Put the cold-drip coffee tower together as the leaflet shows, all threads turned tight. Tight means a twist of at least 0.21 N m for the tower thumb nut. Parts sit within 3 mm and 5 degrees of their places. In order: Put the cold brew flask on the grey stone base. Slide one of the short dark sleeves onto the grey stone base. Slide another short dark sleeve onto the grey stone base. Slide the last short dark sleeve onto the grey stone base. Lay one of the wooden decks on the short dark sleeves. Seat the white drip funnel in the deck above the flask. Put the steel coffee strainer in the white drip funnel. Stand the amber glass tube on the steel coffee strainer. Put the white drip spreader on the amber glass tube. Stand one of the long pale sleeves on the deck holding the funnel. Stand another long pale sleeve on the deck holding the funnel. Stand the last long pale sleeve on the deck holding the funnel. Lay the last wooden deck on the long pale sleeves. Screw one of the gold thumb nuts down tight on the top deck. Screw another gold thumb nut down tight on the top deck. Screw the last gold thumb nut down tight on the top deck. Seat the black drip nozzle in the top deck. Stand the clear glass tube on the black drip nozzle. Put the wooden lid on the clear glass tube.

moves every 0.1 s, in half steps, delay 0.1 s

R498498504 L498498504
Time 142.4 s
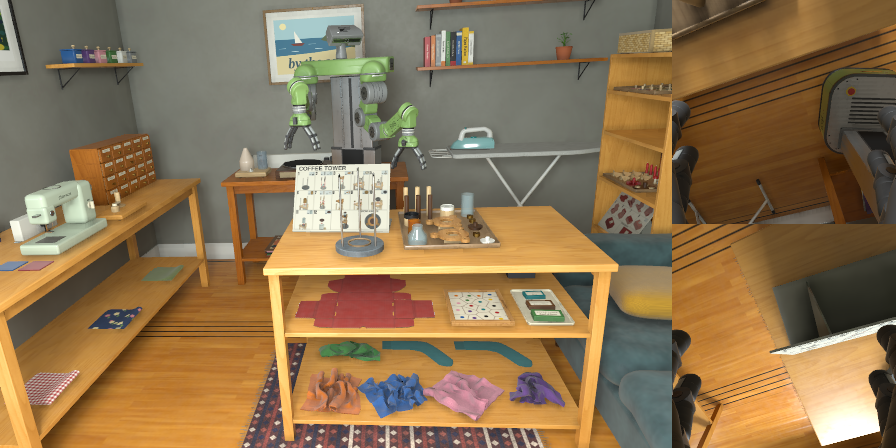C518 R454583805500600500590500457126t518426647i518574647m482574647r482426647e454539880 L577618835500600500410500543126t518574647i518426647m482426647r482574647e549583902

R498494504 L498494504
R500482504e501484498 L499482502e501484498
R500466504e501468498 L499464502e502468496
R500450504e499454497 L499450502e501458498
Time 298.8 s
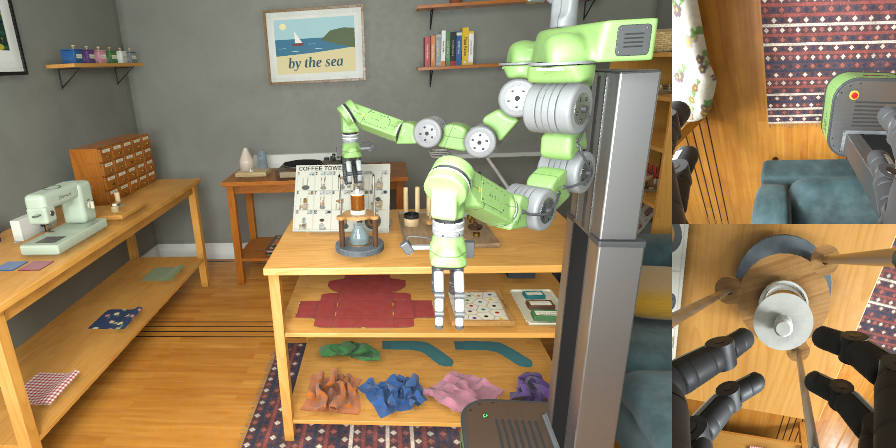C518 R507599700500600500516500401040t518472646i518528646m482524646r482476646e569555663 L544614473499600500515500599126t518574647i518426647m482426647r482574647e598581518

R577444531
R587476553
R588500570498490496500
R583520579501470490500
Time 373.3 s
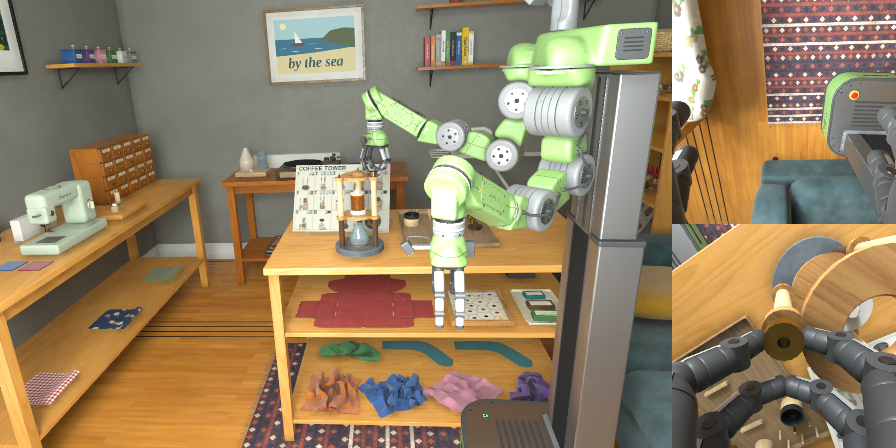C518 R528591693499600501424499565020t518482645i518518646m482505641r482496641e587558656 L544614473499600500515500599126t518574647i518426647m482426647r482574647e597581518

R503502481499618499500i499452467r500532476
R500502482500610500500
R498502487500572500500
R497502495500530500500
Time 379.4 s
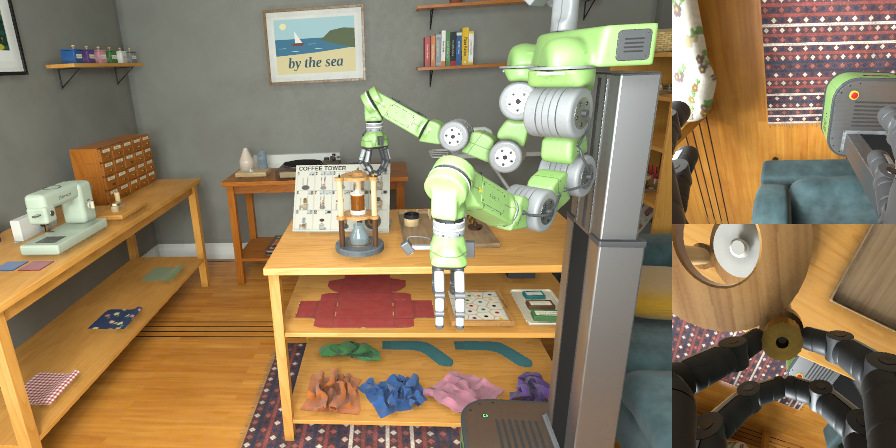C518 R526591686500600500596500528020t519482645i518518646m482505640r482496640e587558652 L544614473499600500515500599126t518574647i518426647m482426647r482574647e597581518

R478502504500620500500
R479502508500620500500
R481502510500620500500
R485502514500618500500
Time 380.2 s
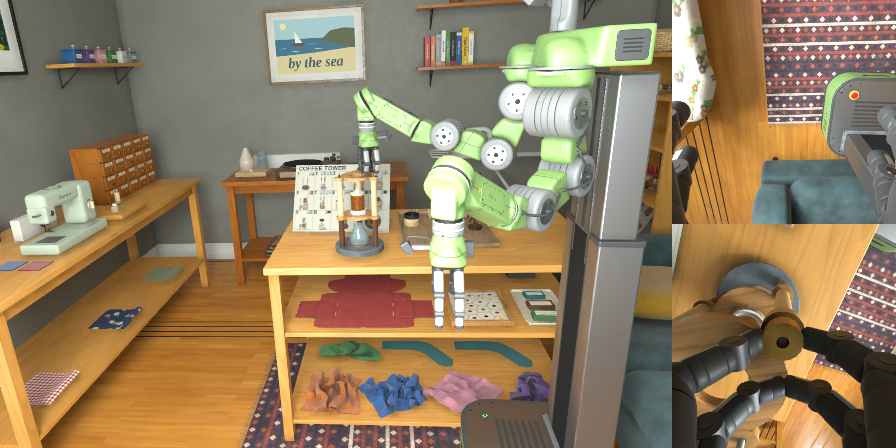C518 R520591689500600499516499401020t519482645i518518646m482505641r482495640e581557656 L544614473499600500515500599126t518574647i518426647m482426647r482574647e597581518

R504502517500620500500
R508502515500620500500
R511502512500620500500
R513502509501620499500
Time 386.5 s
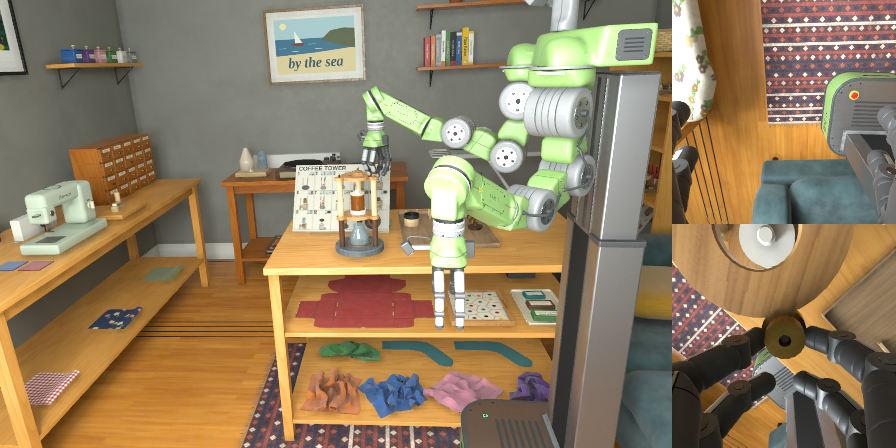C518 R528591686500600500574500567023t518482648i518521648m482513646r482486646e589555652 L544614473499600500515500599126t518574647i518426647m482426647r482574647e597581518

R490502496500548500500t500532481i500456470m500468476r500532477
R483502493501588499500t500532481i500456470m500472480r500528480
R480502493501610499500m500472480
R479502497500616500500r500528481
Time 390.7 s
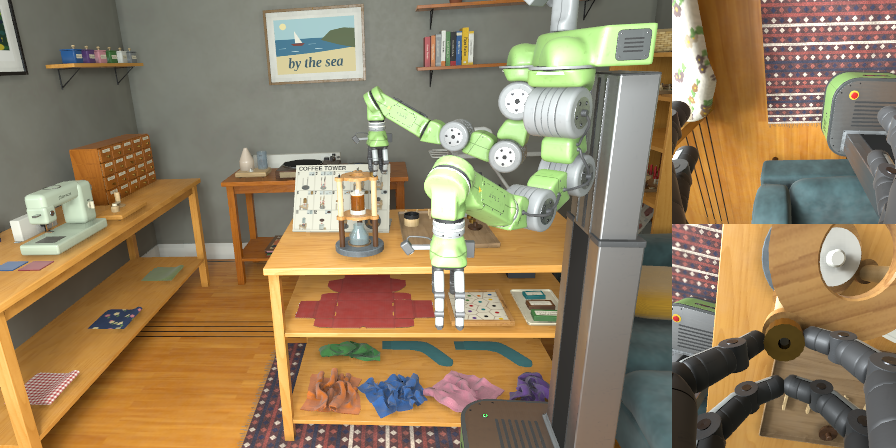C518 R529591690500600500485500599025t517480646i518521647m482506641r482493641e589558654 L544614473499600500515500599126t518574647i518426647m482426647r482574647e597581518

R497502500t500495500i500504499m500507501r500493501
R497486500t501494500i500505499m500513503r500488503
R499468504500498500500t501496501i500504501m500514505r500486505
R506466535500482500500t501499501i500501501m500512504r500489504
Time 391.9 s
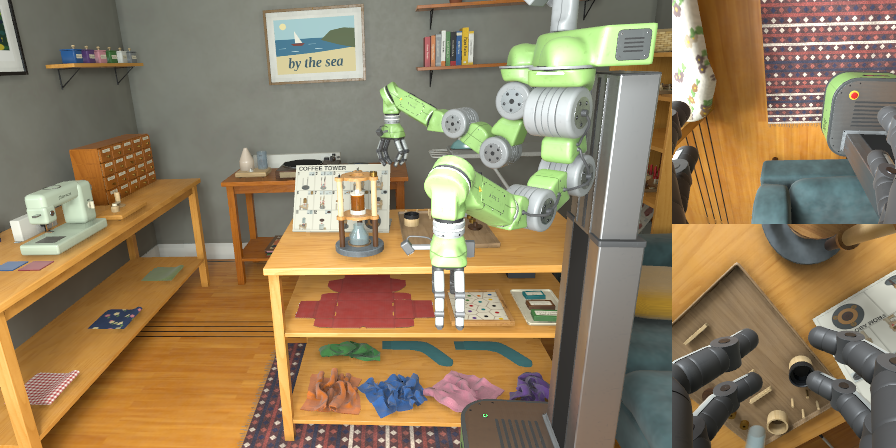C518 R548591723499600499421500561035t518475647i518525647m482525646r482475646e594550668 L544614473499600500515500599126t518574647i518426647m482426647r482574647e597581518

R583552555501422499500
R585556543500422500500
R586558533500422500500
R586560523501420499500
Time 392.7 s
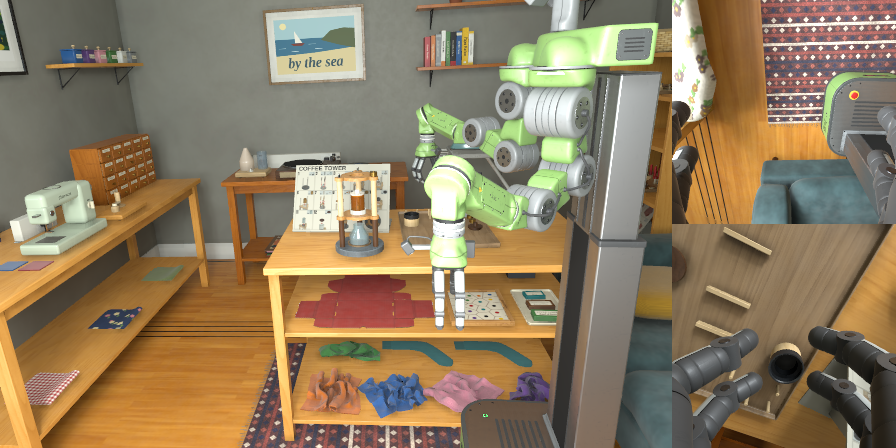C518 R584613738500600499411499455035t518475647i518525647m482525646r482475646e612558668 L545614473499600500515500599126t518574647i518426647m482426647r482574647e597581518

R590564516501420499500
R588564519501422499500
R588566522501424499500
R585566527501428499500
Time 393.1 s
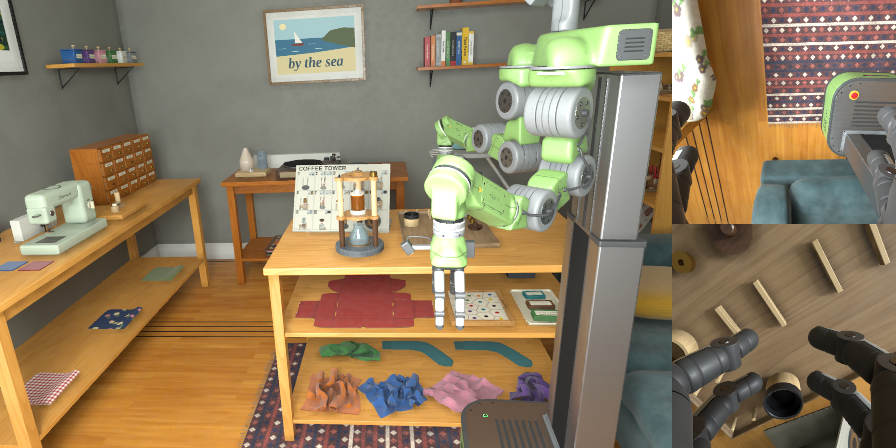C518 R603626742500600499448499414035t518475647i518525647m482525646r482475646e619564667 L545614473499600500515500599126t518574647i518426647m482426647r482574647e597581518

R584566532501428499500
R580566539501432499500
R573566544503436500500
R562566547503442500500
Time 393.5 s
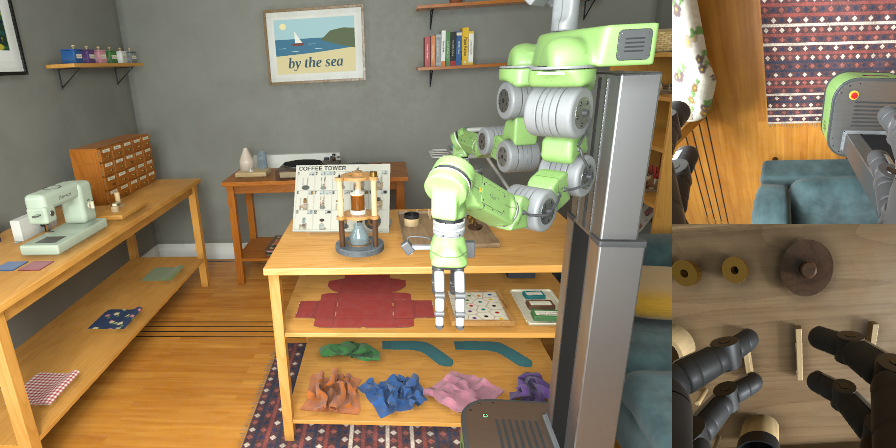C518 R621640749500600499495499400035t518475647i518525647m482525646r482475646e625567672 L545614473499600500515500599126t518574647i518426647m482426647r482574647e597581518

R549564544503450500500
R532558534501462499500
R515548519503472500500
R505528507
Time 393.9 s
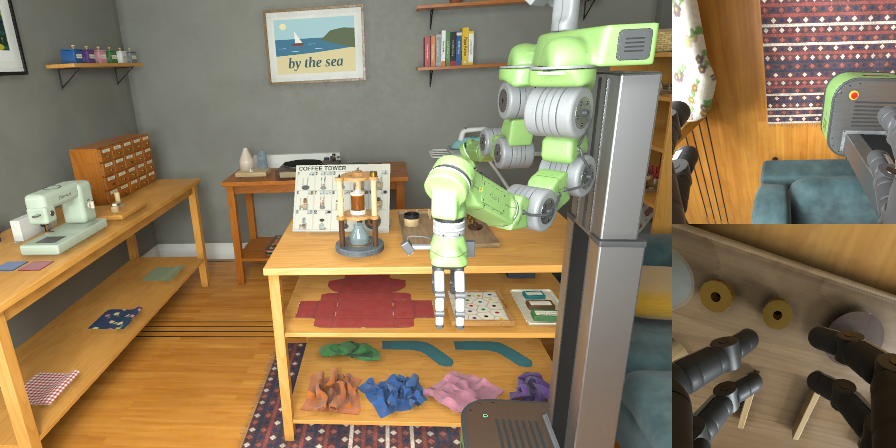C518 R630653758500600499528499404035t518475647i518525647m482525646r482475646e629569682 L545614473499600500515500599126t518574647i518426647m482426647r482574647e597581518

R499510501503496500500
hold
hold
R497520497501498499500
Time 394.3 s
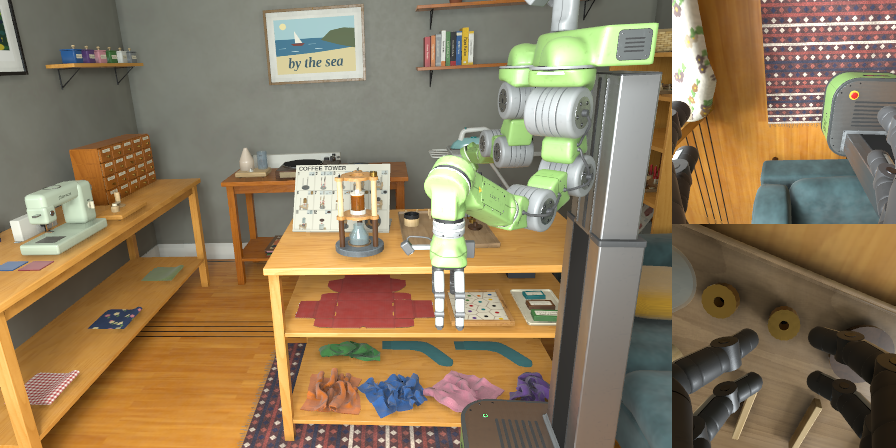C518 R631655758500600500532500405035t518475647i518525647m482525646r482475646e629571684 L544614473499600500515500599126t518574647i518426647m482426647r482574647e597581518

R497538497
R496544496
R497536497
R497522497
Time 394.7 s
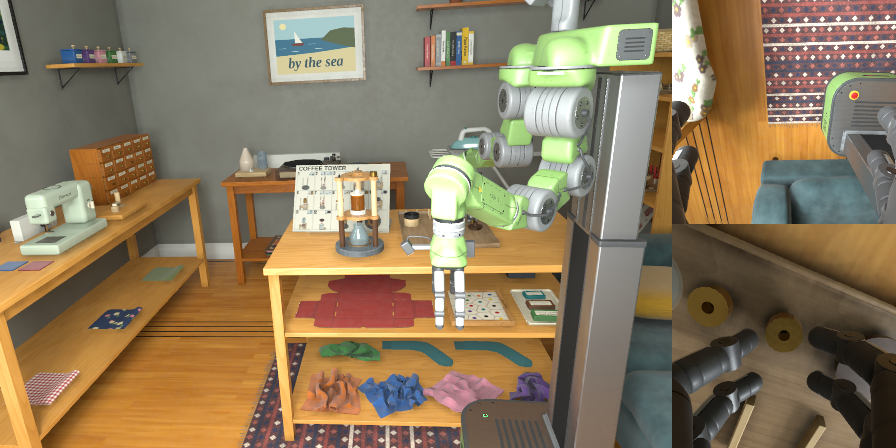C518 R630662758500600500533500405035t518475647i518525647m482525646r482475646e629573684 L545614473499600500515500599126t518574647i518426647m482426647r482574647e597581518

hold
hold
R498502496
hold
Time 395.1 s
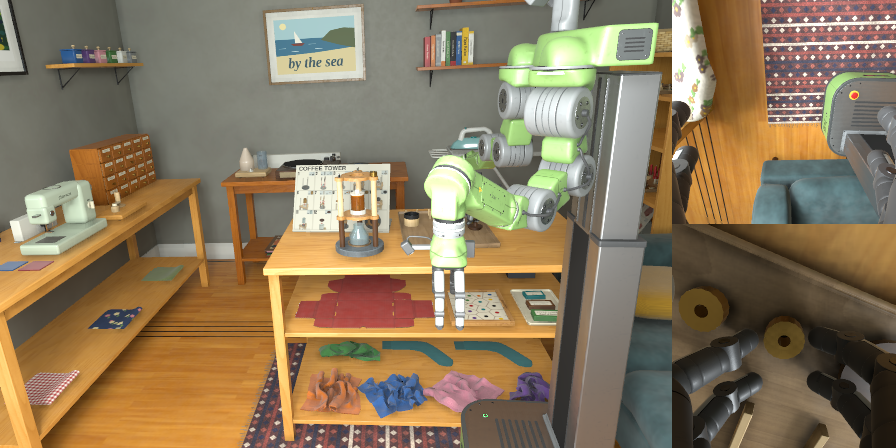C518 R630664758500600500533500405035t518475647i518525647m482525646r482475646e629574685 L545614473499600500515500599126t518574647i518426647m482426647r482574647e597581518

hold
hold
R500500497
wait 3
Rt500506500i500494500m500495500r500505500
Rt500511500i500489500m500490500r500510500
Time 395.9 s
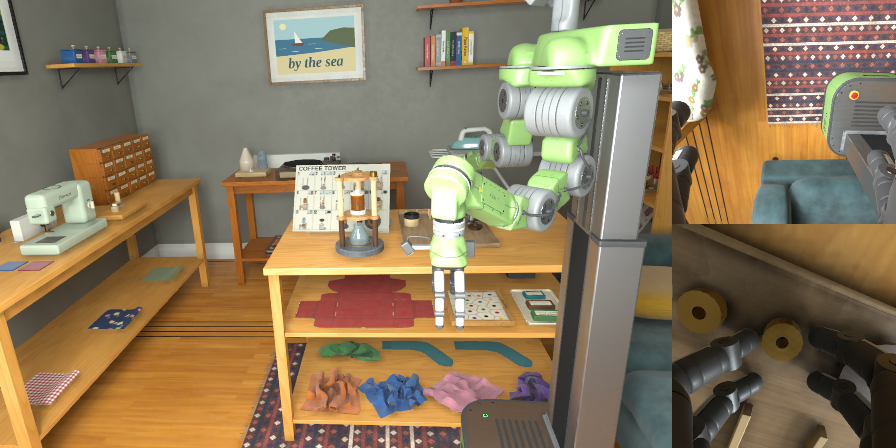C518 R631664758500600500533500405035t518475647i518525647m482525646r482475646e629575685 L545614473499600500515500599126t518574647i518426647m482426647r482574647e597581518

Rt500504499i500494499m500495499r500505499
Rt500511495i500483493m500484494r500516494
Rt501520490i500469484m500473486r500527486
Rt501527486i500463479m500468481r500532481
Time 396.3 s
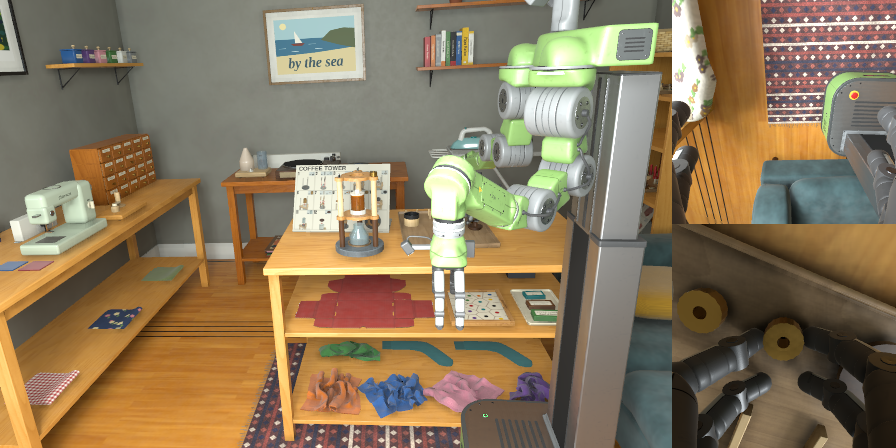C518 R631664758500600500533500405024t518480646i518519646m482516645r482484645e629575685 L545614473499600500515500599126t518574647i518426647m482426647r482574647e597581518

R497490497t500526487i500465480m500478487r500522487
R497474497t500528486i500463479m500479488r500522488e507498495
R484452491t500527487i500463480m500479489e502506483
R463434478e494516468
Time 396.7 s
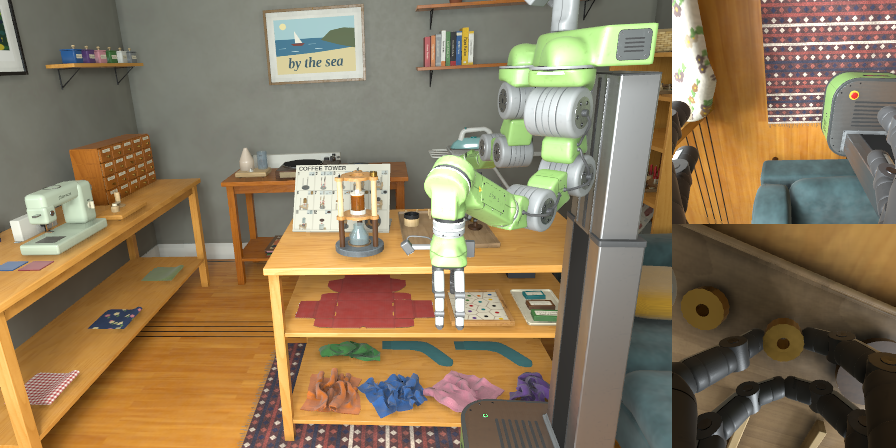C518 R631661758500600500533500405021t518482645i518518645m482505640r482495640e629574684 L544614473499600500515501599126t518574647i518426647m482426647r482574647e597581518

R438424467499492499500e485510460
R421426457499478499500e481498461
R411432453499466499500e478484464
R406436452497456500500
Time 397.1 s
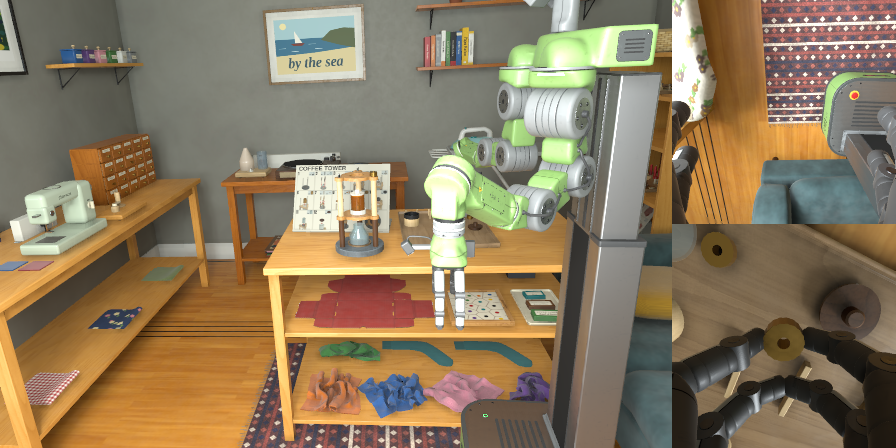C518 R620647752501600501539501408021t519482645i518519646m482505641r482495641e625577675 L545614473499600500515501599126t518574647i518426647m482426647r482574647e597581518

R406438452497452500500
R406440452497448500500e480486474
R405440450497446500500e479496479
R404440452497444500500e478498486
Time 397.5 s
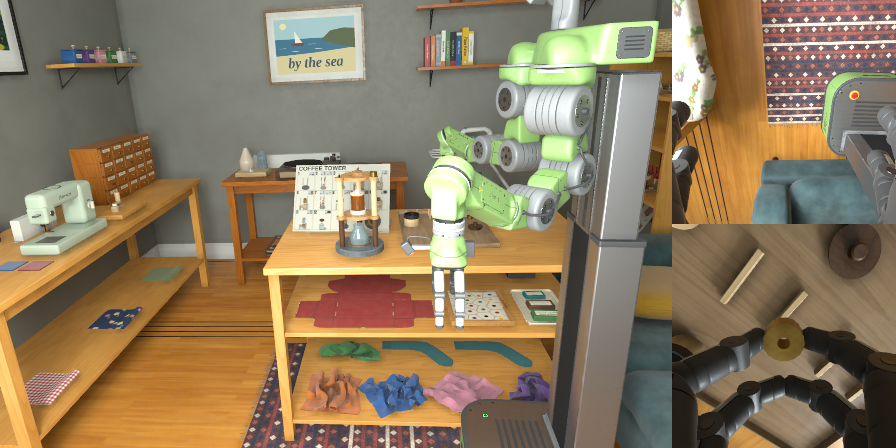C518 R602633743501600501566500425021t519482645i518519646m482505641r482495641e620573667 L544614473499600500515501599126t518574647i518426647m482426647r482574647e597581518

R404438452499442501500i501462479m500478487e475492489
R404438452499440501500e474486493
R404438452499438499500e471480496
R402438453499438499500e469476499
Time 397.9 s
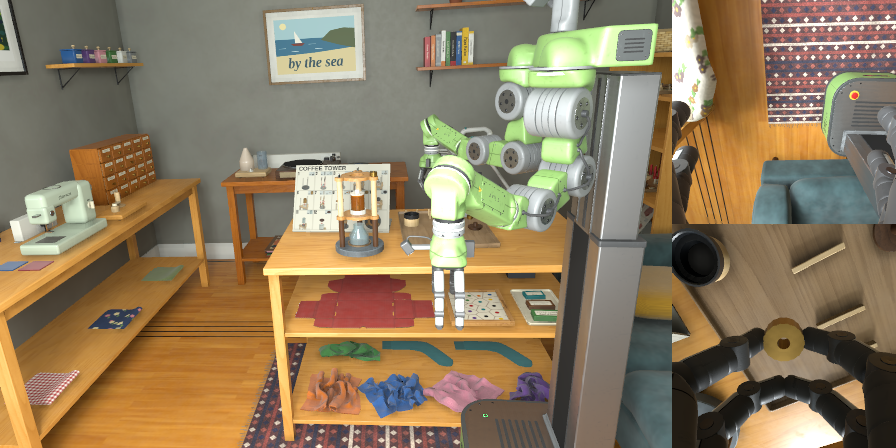C518 R584621733500600501590500457021t519482645i518519646m482505641r482495641e614572664 L544614473499600500515501599126t518574647i518426647m482426647r482574647e597581518

R402438453499438501500e467472501
R405440453499438501500e467468501
R405442453499438501500
R405442453500438500500i501462479
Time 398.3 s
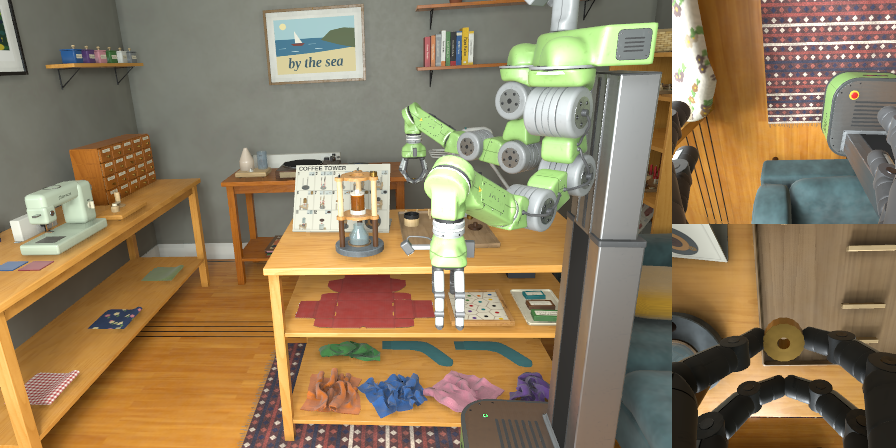C518 R564608724500600501600500500021t519482645i518519646m482505641r482495641e605567663 L544614473499600500515500599126t518574647i518426647m482426647r482574647e597581518

R405444453500438500500i501462479e459452501
R402444453500440500500i501462479
R402446453499442501500t499526487i502462479
R401448452499444501500i502462479e453454501
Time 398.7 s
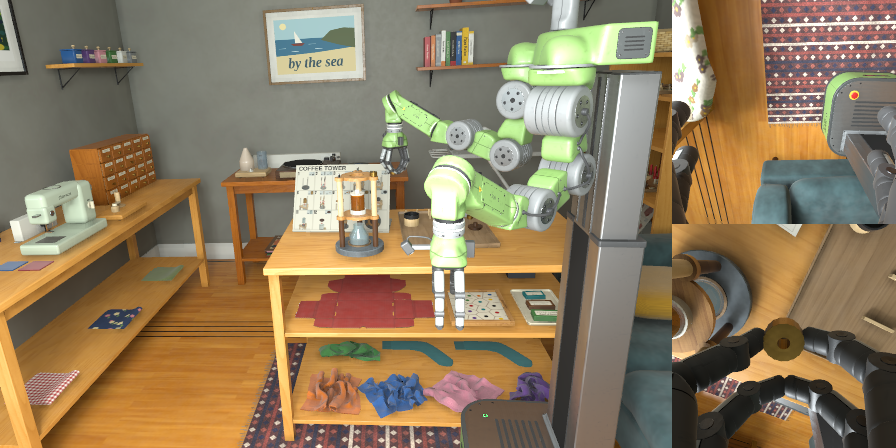C518 R545596714500600501591499542021t519482645i518519646m482505641r482495641e595558663 L544614473499600500515500599126t518574647i518426647m482426647r482574647e597581518

R401452452500444500500i502462479
R396456451500446500500i502462479
R395462450499448501500i502462479
R393470448500452503500i502462479
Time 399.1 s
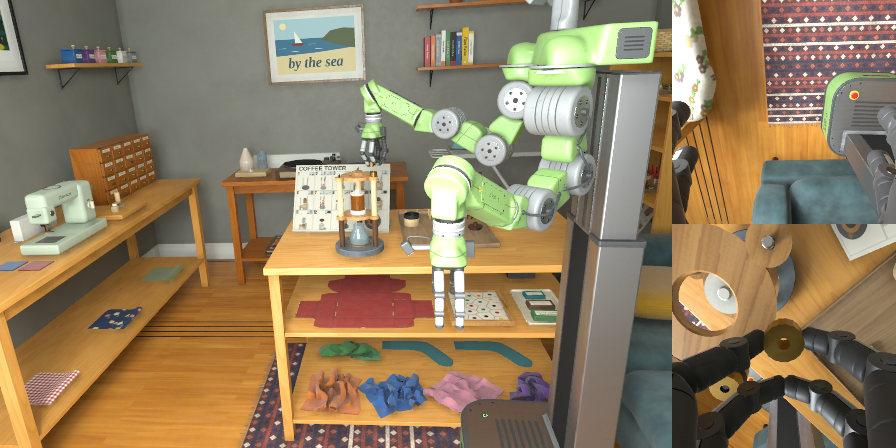C518 R525585705501600500567499575021t518482645i518518646m482505641r482495641e582547663 L544614473499600500515500599126t518574647i518426647m482426647r482574647e597581518

R396484451500458503500i502462479
R402498453500464503500i502462479
R421516465500474503500i502462479
R445532478i502462479
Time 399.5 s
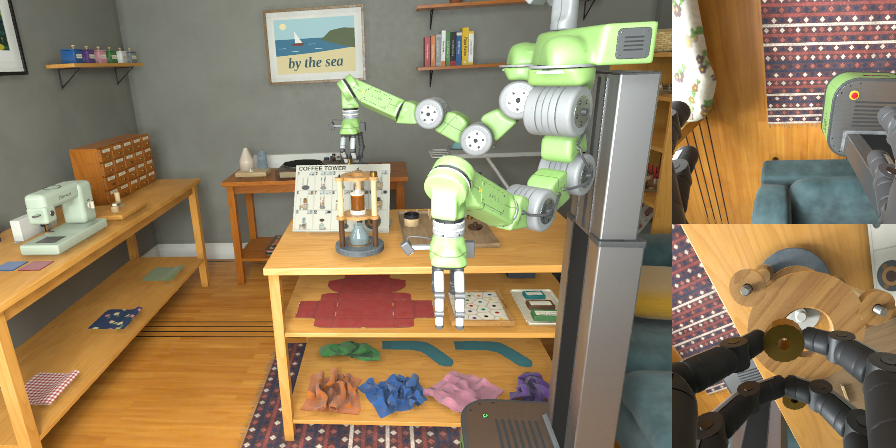C518 R505581694501600500541500591021t518482645i518518646m482505641r482495641e568540661 L544614473499600500515500599126t518574647i518426647m482426647r482574647e597581518

R471534490i502462479
R487522497500500503500i501462479
Ri501462479
Ri501462479
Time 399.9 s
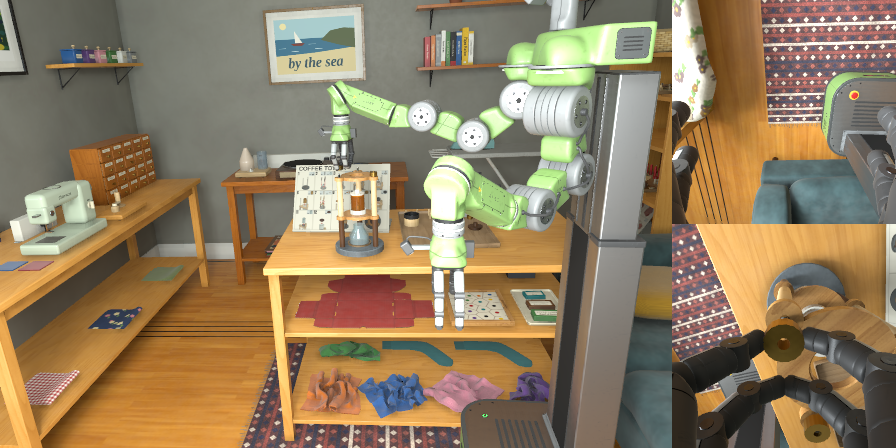C518 R498585691500600500535500594021t518482645i518518646m482505641r482495641e564542660 L544614473499600500515500599126t518574647i518426647m482426647r482574647e598581518

Ri501462479
R493504502i501462479
R490508502
R490512505503500500500
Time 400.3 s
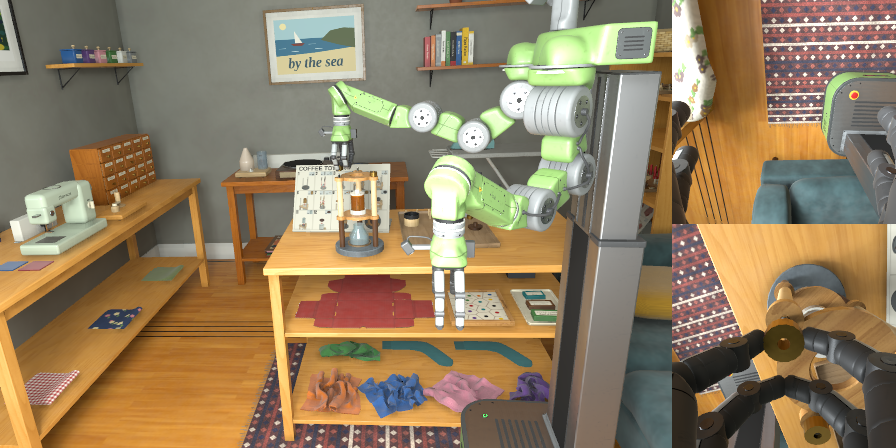C518 R498586691500600500535500594021t518482645i518518646m482505641r482495641e564543660 L545614473499600500515500599126t518574647i518426647m482426647r482574647e597581518

R492514503
R494514500
R494514500500494500500
R496514502500482500500
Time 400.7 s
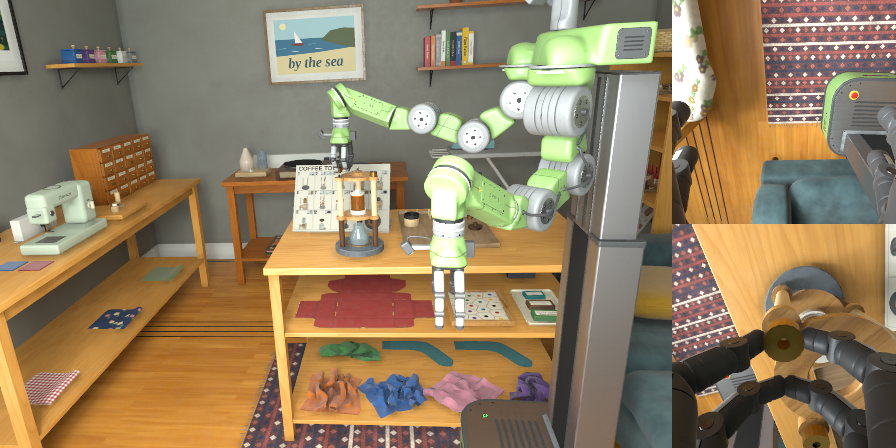C518 R498588692500600501535499594021t518482645i518518646m482505641r482495641e564544660 L544614473499600500515500599126t518574647i518426647m482426647r482574647e598581518

R495512503500472500500
R496512504500470500500
R496514504500470500500
R495514506500470500500
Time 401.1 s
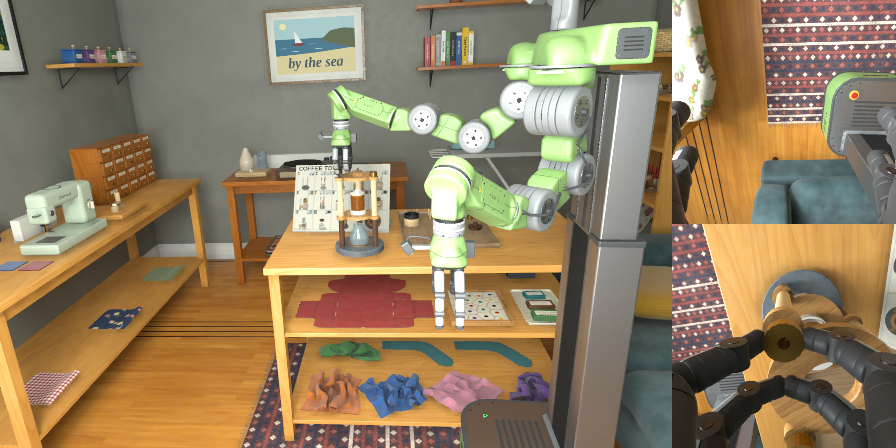C518 R498590692499600501519500598021t517482645i518518646m482505641r482495641e564544660 L545614473499600500515500599126t518574647i518426647m482426647r482574647e598581518

R495510503501476499500
R495506503
hold
hold
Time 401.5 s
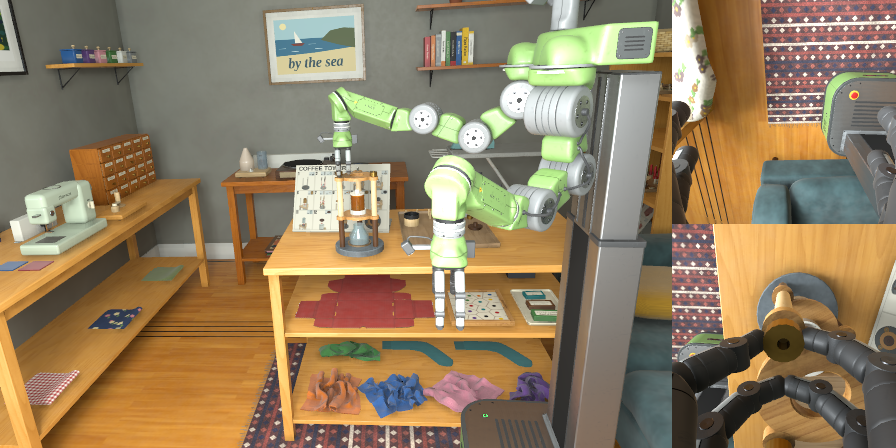C518 R498591693499600501503499600021t518482645i518518646m482505641r482495641e564544660 L545614473499600500515500599126t518574647i518426647m482426647r482574647e598581518

R491506495500546500500t501530485i501458475m500474483r500525483
R489506488499594499500t501532483i501456472m500472481r500528481
R486506485499618499500i501456471m500471480r500529480
R482506487500620500500i501456471
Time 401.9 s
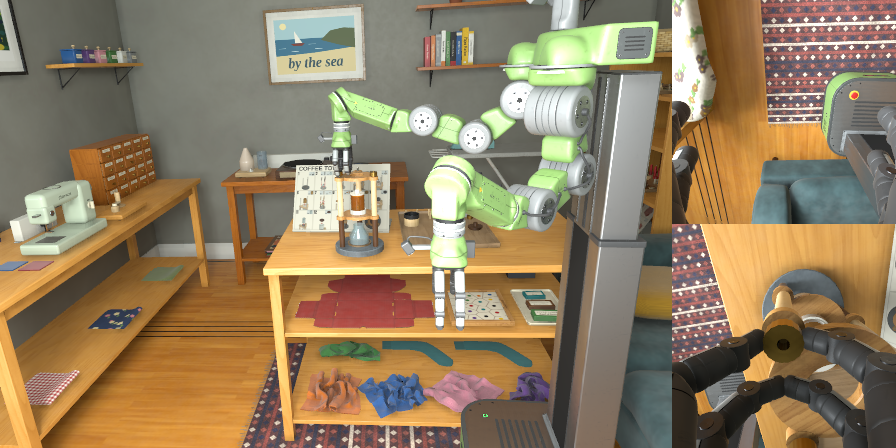C518 R498591692499600501533500594020t518482645i518518645m482505641r482495641e564546660 L545614473499600500515500599126t518574647i518426647m482426647r482574647e597581518

R480506490500620500500i501456472m500472481r500528481
R477506493500620500500i501456472
R476506497499620499500
R475508502499620499500
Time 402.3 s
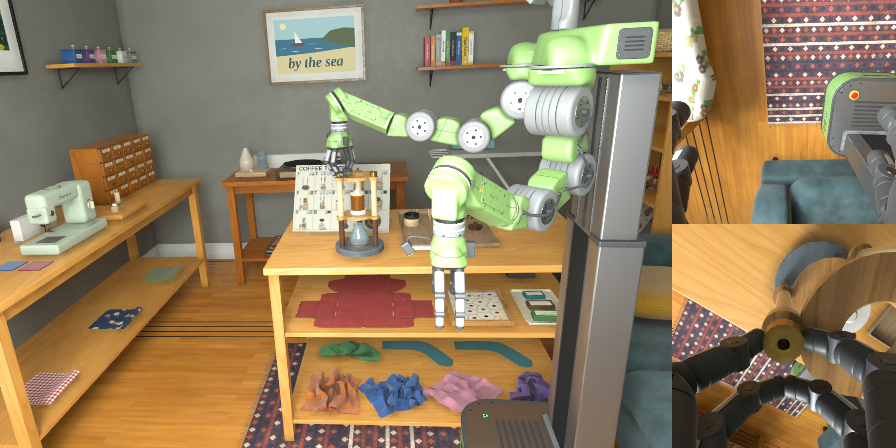C518 R495591689500600500592500539020t518482645i518518645m482505641r482495641e561550659 L545614473499600500515500599126t518574647i518426647m482426647r482574647e597581518

R473508506500620500500e491500510
R474508509500618500500e495494509
R475508513500620500500t500530484i501456473m500473482r500527482e494498510
R478508515500620500500
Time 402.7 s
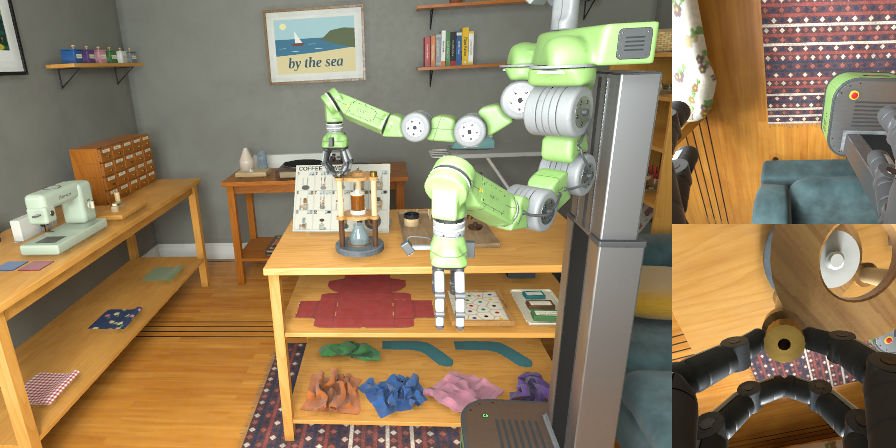C518 R492591689500600500591500458020t518483645i518519645m482505641r482495641e557550660 L545614473499600500515500599126t518574647i518426647m482426647r482574647e598581518

R481508518500620500500
R483508519500620500500
R487508521500618500500
R490508520500618500500
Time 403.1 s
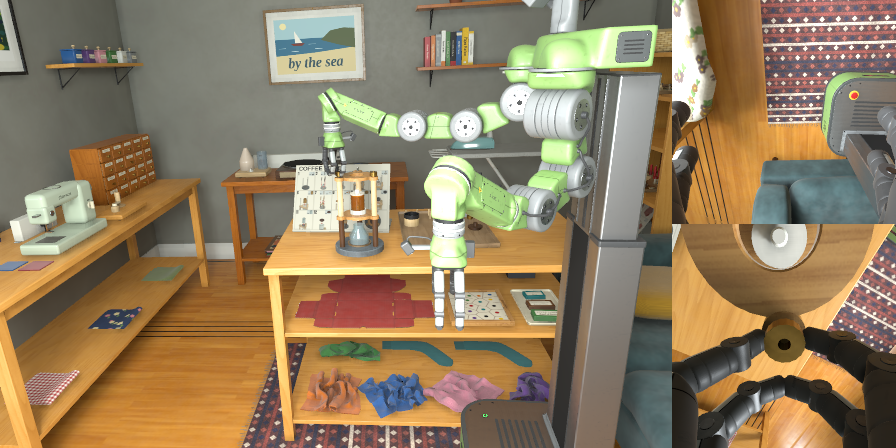C518 R490591692500600500529500404020t518483645i518519646m482505641r482495641e555550662 L544614473499600500515500599126t518574647i518426647m482426647r482574647e597581518

R494508522500620500500
R498508520500620500500
R501508517500620500500
R502508515500620500500
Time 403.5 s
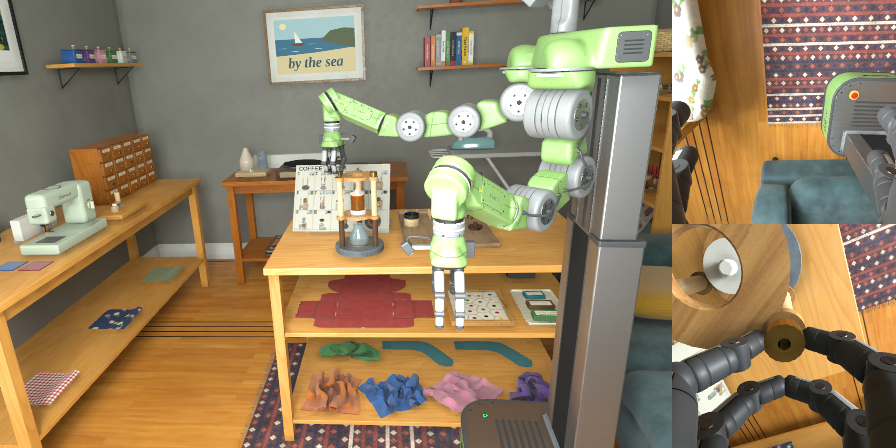C518 R490591695500600500449500414020t518483645i518519646m482505641r482495641e555550664 L544614473499600500515500599126t518574647i518426647m482426647r482574647e597581518

R505508512500620500500
R506508508500620500500
R507508504500618500500
R507508501500620500500
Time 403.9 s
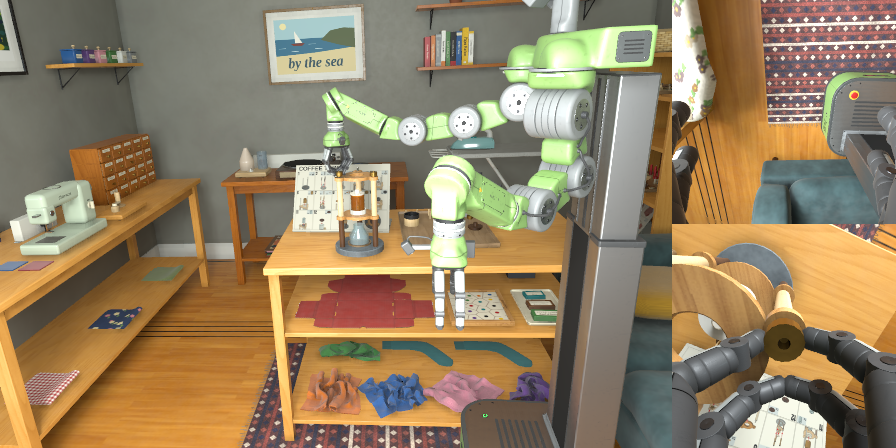C518 R493591697499600500402499481020t518482645i518518646m482505641r482495641e556555665 L545614473499600500515500599126t518574647i518426647m482426647r482574647e597581518

R505508497499620499500
R505508494499620499500
R502508491500620500500
R499508489500612500500
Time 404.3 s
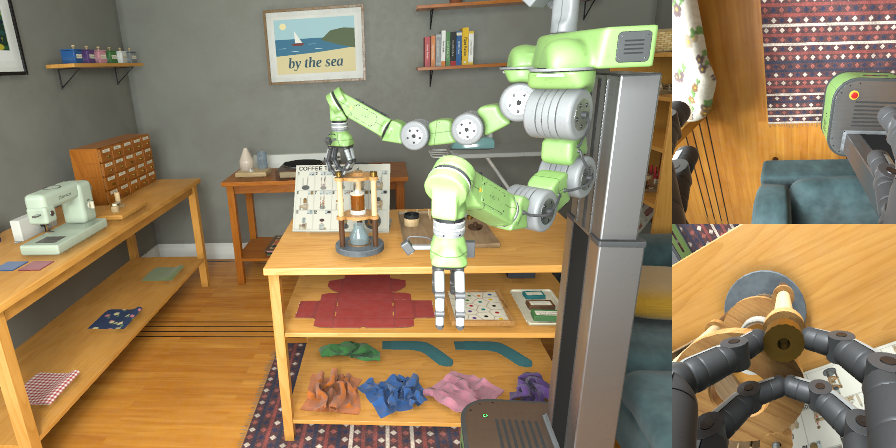C518 R497591697499600500420499559020t518482645i518518646m482505641r482495641e559557665 L545614473499600500515500599126t518574647i518426647m482426647r482574647e597581518

R495508493500574500500
hold
Ri501458473m500474482r500526482
R490508502
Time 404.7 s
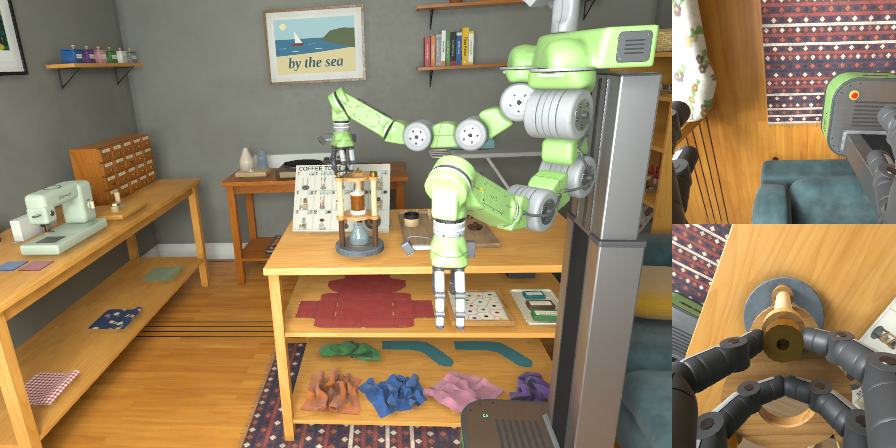C518 R498591695499600500461499592020t518482645i518518645m482505641r482495641e560558663 L545614473499600500515500599126t518574647i518426647m482426647r482574647e597581518

hold
hold
R490506502500500500500
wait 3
Rt501526488i501462479m500477486r500523486
R490508502500502497500t500512496i500483494m500490495r500510495
Rt500499500i500500501m500501500r500499500
R490508502501496499500i500501500m500502500r500498500
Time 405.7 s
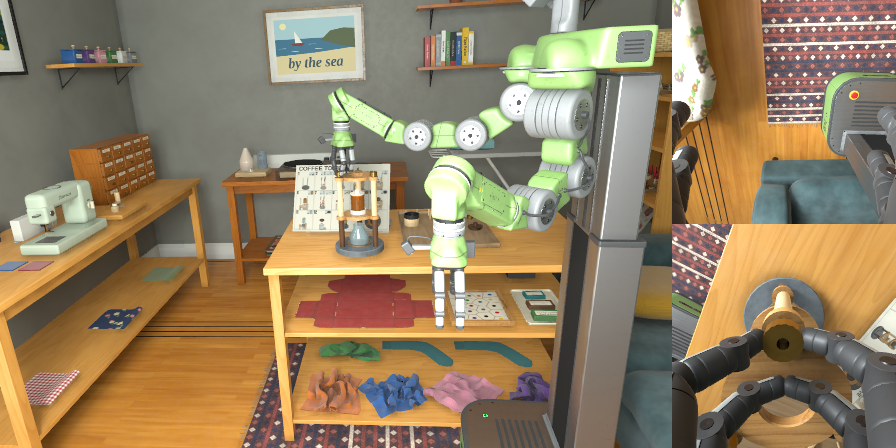C518 R498591695499600500461499592021t518481646i518518646m482505641r482495641e560558663 L545614473499600500515500599126t518574647i518426647m482426647r482574647e597581518

R489508506500456500500t500499500i500502500m500503500r500497500
R485508511500412500500t500499500i500502500
R481506512500388500500t500496500i500504500m500505501r500495501
R479504511500382500500t500495500i500504500m500512503r500488503
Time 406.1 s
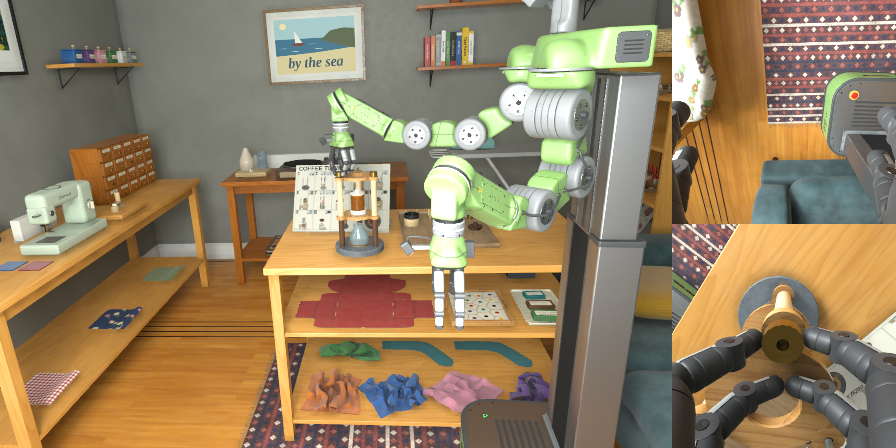C518 R497591696499600500435500576027t518478646i518521646m482508641r482492641e560556664 L544614473499600500515500599126t518574647i518426647m482426647r482574647e597581518

R478502507501382501500i500503500m500513504r500486504
R475502504501382501500t500499500m500512503r500488503
R474504499503382500500i500501500m500507502r500493502
R474502496500384500500
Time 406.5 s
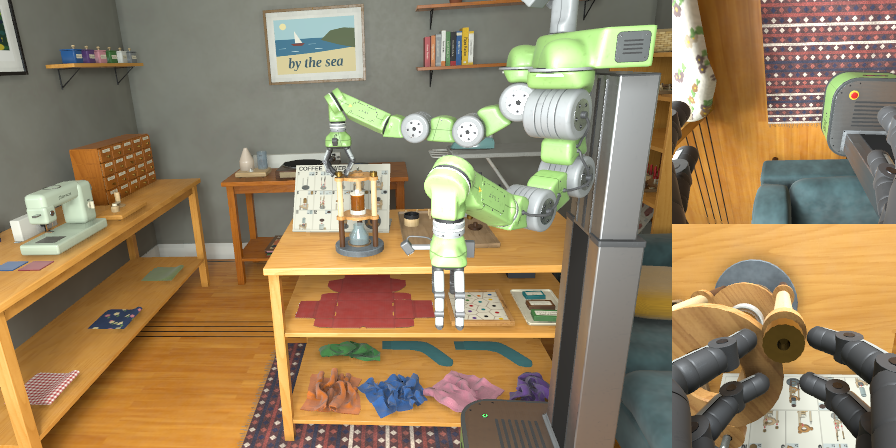C518 R494592698499600500400499503035t518474646i518524646m482521645r482479645e558551665 L544614473499600500515500599126t518574647i518426647m482426647r482574647e597581518

R476502494500384500500m500502501r500498501
R478502491500384500500
R482504487501382501500
R484502485501382501500
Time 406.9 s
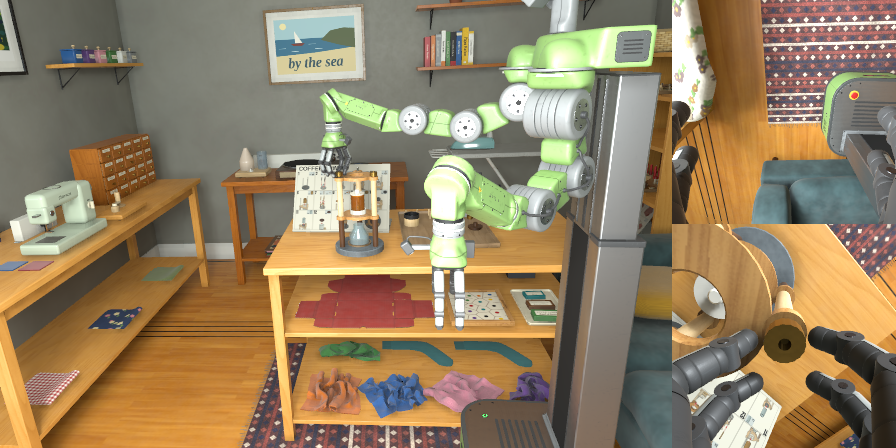C518 R491592696500600499431499428035t518475646i518525646m482524646r482476646e557544664 L544614473499600500515500599126t518574647i518426647m482426647r482574647e597581518

R488504484500382500500
R489502482500382500500e510494495
R493504483500382500500e512510492
R498504485500382500500e515512492
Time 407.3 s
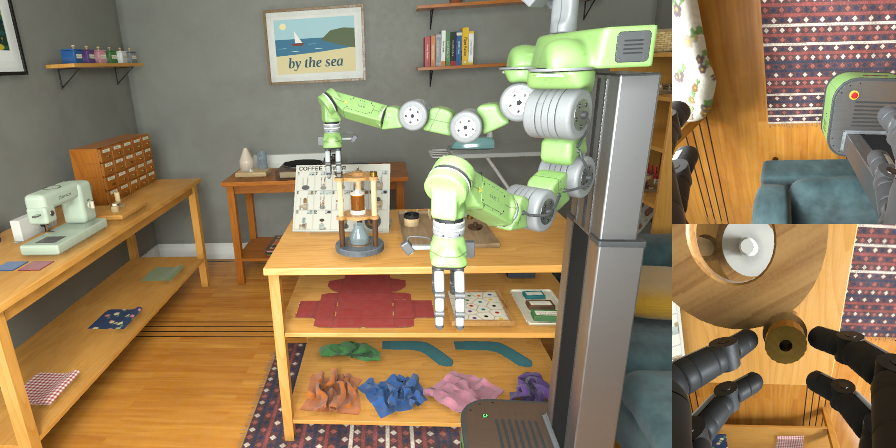C518 R489591693500600499507499400035t518475646i518525646m482524646r482475646e557541662 L544614473499600500515500599126t518574647i518426647m482426647r482574647e597581518

R502504486500382500500e519512493
R506502487500384500500e519514493
R509504490501382499500e522514493
R509502492501382499500e522510496
